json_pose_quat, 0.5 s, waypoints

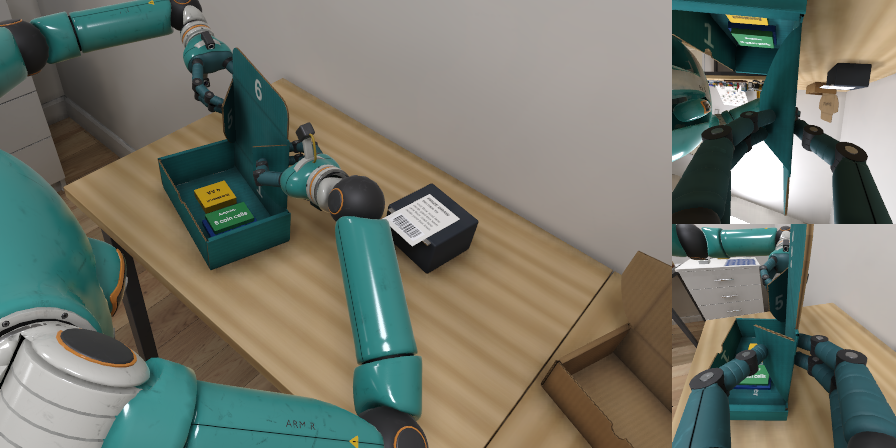R 487 66 170, 12 92 -38, 99 -11 7, 26, tips 0 -26 145, 12 18 147, -12 16 147. L 511 245 170, -14 -95 -27, 99 -13 -3, 22, tips 0 17 146, 12 -17 147, -12 -26 147. Base. Camera 68 -528 768, 48 51 -71, 78 -62 8
{"right": {"position": [0.487, 0.066, 0.170], "rotation": [0.352, -0.604, -0.568, -0.433], "gripper": 0.026, "thumb": [0.000, -0.026, 0.145], "index": [0.012, 0.018, 0.147], "middle": [-0.012, 0.016, 0.147]}, "left": {"position": [0.511, 0.245, 0.170], "rotation": [0.389, 0.595, 0.531, -0.461], "gripper": 0.022, "thumb": [0.000, 0.017, 0.146], "index": [0.012, -0.017, 0.147], "middle": [-0.012, -0.026, 0.147]}, "base": [0.000, 0.000, 0.000]}

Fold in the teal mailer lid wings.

{"right": {"position": [0.491, 0.073, 0.170], "rotation": [0.352, -0.605, -0.567, -0.434], "gripper": 0.015, "thumb": [0.000, -0.020, 0.143], "index": [0.012, 0.012, 0.145], "middle": [-0.012, 0.011, 0.145]}, "left": {"position": [0.513, 0.237, 0.170], "rotation": [0.390, 0.595, 0.531, -0.461], "gripper": 0.000, "thumb": [0.000, 0.010, 0.143], "index": [0.012, -0.011, 0.145], "middle": [-0.012, -0.017, 0.145]}}
